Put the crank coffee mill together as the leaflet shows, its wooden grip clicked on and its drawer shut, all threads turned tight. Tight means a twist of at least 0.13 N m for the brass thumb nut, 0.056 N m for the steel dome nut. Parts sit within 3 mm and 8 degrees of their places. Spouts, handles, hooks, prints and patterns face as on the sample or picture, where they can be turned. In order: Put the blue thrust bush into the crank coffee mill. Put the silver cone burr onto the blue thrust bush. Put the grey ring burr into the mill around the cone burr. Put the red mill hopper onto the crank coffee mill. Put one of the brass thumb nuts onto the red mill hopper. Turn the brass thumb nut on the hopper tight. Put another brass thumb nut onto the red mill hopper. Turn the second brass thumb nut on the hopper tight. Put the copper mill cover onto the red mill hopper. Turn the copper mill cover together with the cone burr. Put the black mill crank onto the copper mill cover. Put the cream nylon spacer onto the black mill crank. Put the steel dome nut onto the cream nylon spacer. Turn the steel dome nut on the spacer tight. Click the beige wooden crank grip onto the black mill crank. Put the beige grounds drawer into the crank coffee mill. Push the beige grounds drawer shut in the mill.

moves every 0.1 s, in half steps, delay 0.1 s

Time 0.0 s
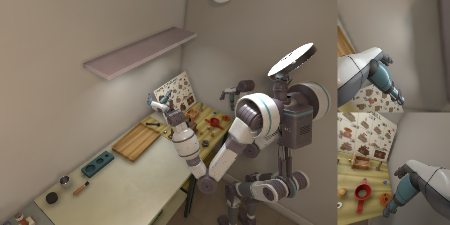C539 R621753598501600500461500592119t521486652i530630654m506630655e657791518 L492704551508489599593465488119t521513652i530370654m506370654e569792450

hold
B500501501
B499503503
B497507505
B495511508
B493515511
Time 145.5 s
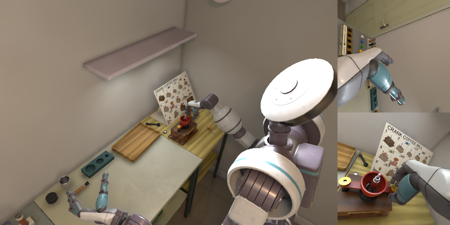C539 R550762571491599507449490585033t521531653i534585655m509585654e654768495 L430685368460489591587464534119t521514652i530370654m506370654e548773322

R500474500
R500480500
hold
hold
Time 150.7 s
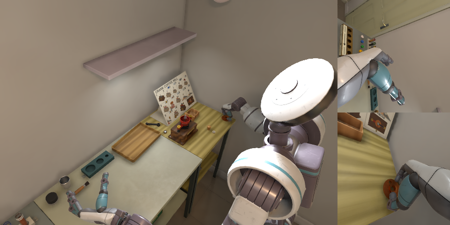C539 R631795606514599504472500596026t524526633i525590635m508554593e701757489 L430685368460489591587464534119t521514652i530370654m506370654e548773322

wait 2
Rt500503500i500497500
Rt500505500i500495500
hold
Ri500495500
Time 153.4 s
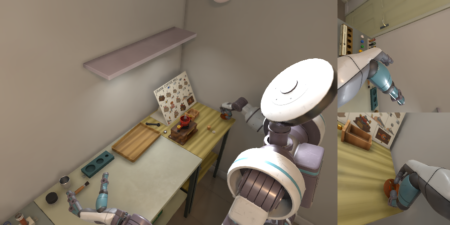C539 R624786603510598515459491591014t525533634i526580636m508555579e706755487 L430685368460489591587464534119t521514652i530370654m506370654e548773322

R415438450515470503500
R413438450512470501500
R411440452510472500500
R411440452508472499500
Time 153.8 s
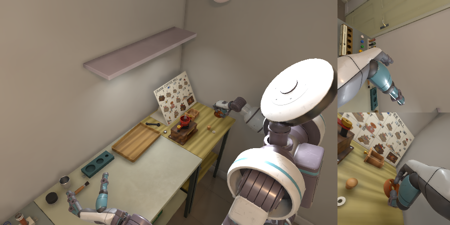C539 R607773594504596527440481578014t525533634i526580636m508555579e707753489 L430685368460489591587464534119t521514652i530370654m506370654e548773322

R411444452505472496500
R409442452502472497500
R409444452501472496500
R407446451499472494500
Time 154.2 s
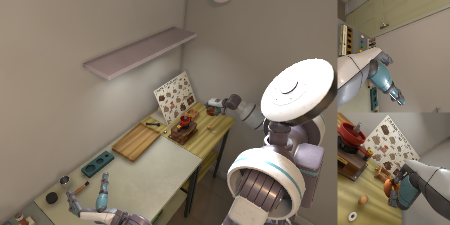C539 R588761584501595533426479564014t525533634i526580636m508555579e703750498 L430685368460489591587464534119t521514652i530370654m506370654e548773322

R407448451497472493500
R406450453493472493500
R404454452491470491500
R401458452490470490500
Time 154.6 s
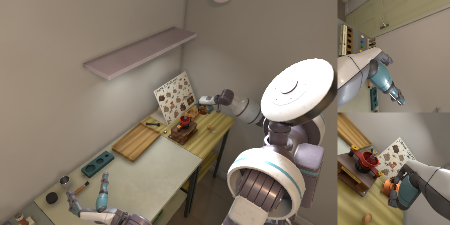C539 R567750573500595531413485546014t525533634i526580636m508555579e689744516 L430685368460489591587464534119t521514652i530370654m506370654e548773322

R401466452485468490500
R403476453483468490500e398490548
R414488459481470492500e405496533
R433500467485474494500e425500520
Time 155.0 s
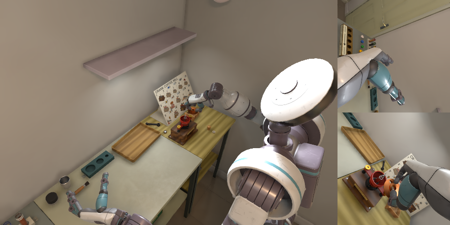C539 R547744563502598522404496527014t525533634i526580636m508555579e670741527 L430685368460489591587464534119t521514652i530370654m506370654e548773323

R453506479488480496500
R472508488491486499500
R485504494494492498500
hold
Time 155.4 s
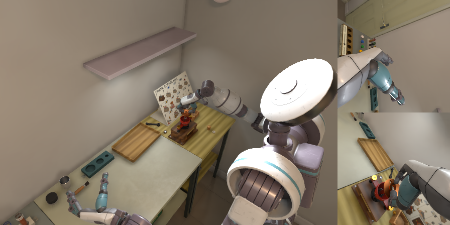C539 R538745559502599515401500514014t525533634i526580636m508555579e662741529 L430685368460489591587464534119t521514652i530370654m506370654e547773322

R498500499499500502500
hold
hold
R502498501
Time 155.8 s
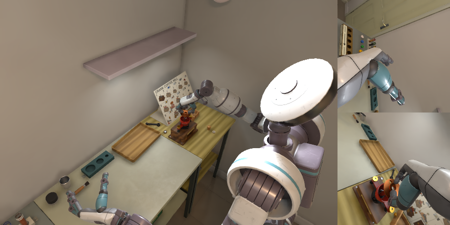C539 R538746558502599514401500513014t525533634i526580636m508555579e662741528 L430685368460489591587464534119t521514652i530370654m506370654e547773322

hold
Rt499509496m500500499
hold
R500500500
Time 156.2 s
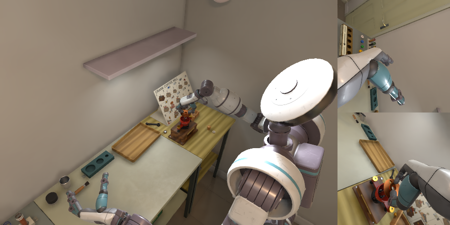C539 R538746558502599514401500514014t524533634i526580636m508555579e662741528 L430685368460489591587464534119t521514652i530370654m506370654e547773322

R500502500498500499500
R502504501494502498500
R500506503490502497500
R500510503490502497500
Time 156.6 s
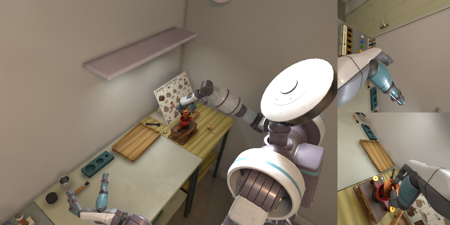C539 R538746558503599511401501514014t523533634i526580636m508555578e661741528 L430685368460489591587464534119t521514652i530370654m506370654e547773322

R500518503491502499500
R502520501
R502520501
R500512500
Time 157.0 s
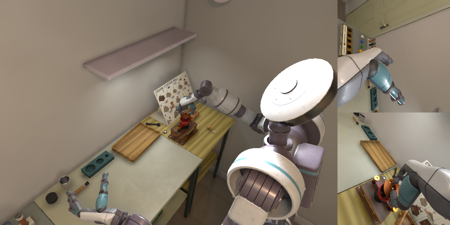C539 R538750559504600506401503515014t523533634i526580636m508555578e661742528 L430685368460489591587464534119t521514652i530370654m506370654e547773322

R500506500
hold
hold
R500502500
R500504500
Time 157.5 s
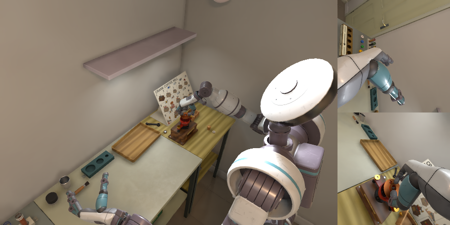C539 R538751559504600506401503515014t523533634i526580636m508555578e662742527 L430685368460489591587464534119t521514652i530370654m506370654e547773322

R500508500
R500510500
R500510500
R500510500
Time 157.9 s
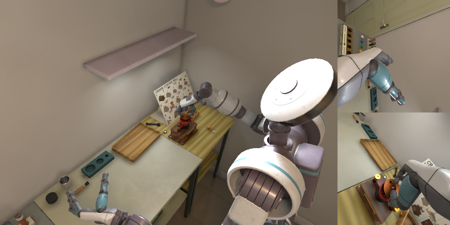C539 R538753559504600506401503515014t523533634i526580636m508555578e662743527 L430685368460489591587464534119t521514652i530370654m506370654e547773322

R500508500
R500510500
R500510500
R501510498
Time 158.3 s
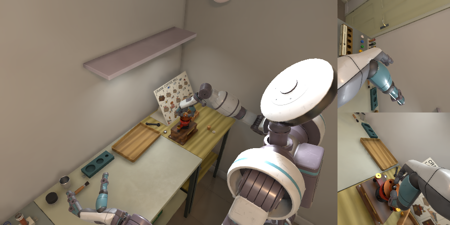C539 R538755559504600506401503515014t523533634i526580636m508555578e663744526 L430685368460489591587464534119t521514652i530370654m506370654e547773322

R500510500
R500510500
R500510500
R500510500
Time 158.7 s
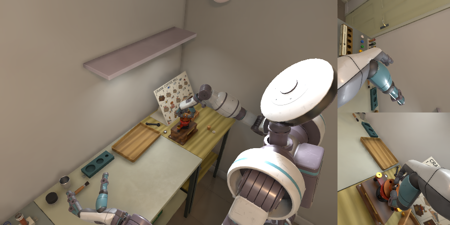C539 R538757559504600506401503515014t523533634i526580636m508555578e663744525 L430685368460489591587464534119t521514652i530370654m506370654e547773322

R500508500
R500500500
hold
hold
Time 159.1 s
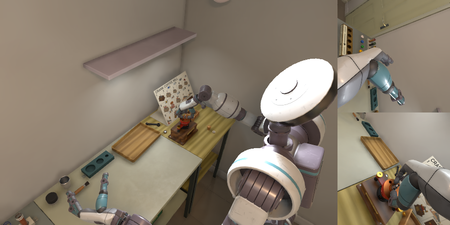C539 R538758559504600506401503515014t523533634i526580636m508555578e663744525 L430685368460489591587464534119t521514652i530370654m506370654e548773322

hold
hold
R502498501
Rt501507497i502492496
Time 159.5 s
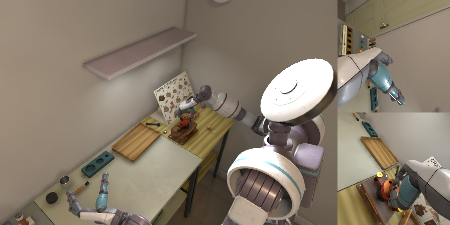C539 R538758559504600506401503515014t523533634i526580636m508555578e663744525 L430685368460489591587464534119t521514652i530370654m506370654e547773322

Rt500503499i500497499
Rt500499500i500501500
hold
Rt500498500
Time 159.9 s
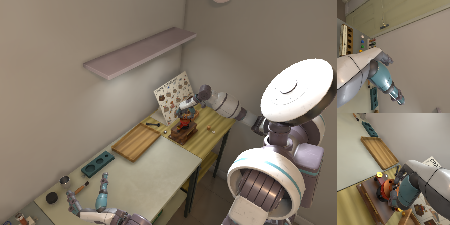C539 R538758559504600506401503515014t524533634i526580636m508555578e663744525 L430685368460489591587464534119t521514652i530370654m506370654e547773322

Rt500497500i499504500m500499504
Rt500494500i499507500m500500507
Rt501493501i499509500m500500507
Rt500496499m500500508
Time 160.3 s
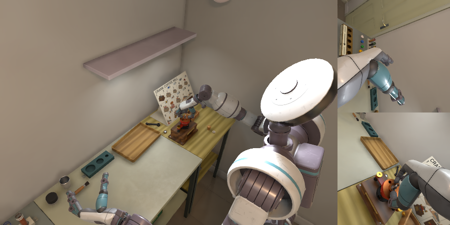C539 R538758559504600506401503515021t524529634i525586636m508555583e663744525 L430685368460489591587464534119t521514652i530370654m506370654e547773322

Rm500500507
Rt500500499m500499506
hold
Rm500500502
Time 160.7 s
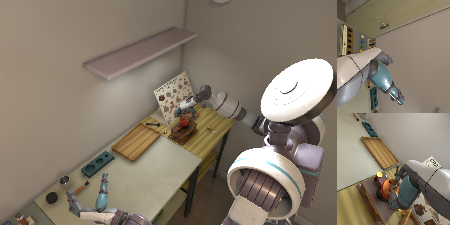C539 R538758559504600506401503515026t524526633i525590636m508554592e663744525 L430685368460489591587464534119t521514652i530370654m506370654e547773322

R500500500500502500500
R500500500500506500500
R500500500500514500500
R500500500500520500500
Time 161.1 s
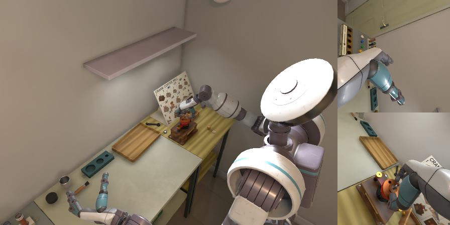C539 R538758559504600506402503520026t524526633i525590636m508554593e663745525 L430685368460489591587464534119t521514652i530370654m506370654e547773322

R500500500500526500500
R500500500500532500500
R500500500500534500500
R500500500501532498500
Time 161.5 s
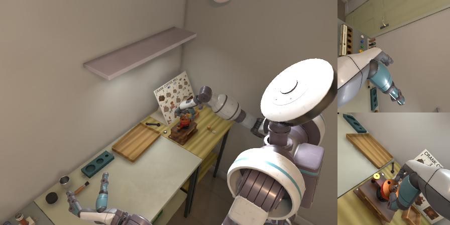C539 R539758559505600504408503540026t524526633i525590636m508554593e661748522 L430685368460489591587464534119t521514652i530370654m506370654e547773322

R500500500501532498500
R502500501501532498500
R502500501500532500500
R500500500500532500500
